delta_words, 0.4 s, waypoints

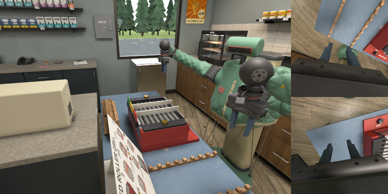R 153 331 1316, 0 100 0, 25 0 -97, 44. L 336 332 476, 0 100 0, -50 0 86, 42. Base. Camera 613, 0 40 92, 100 0 0

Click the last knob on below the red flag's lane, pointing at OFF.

done
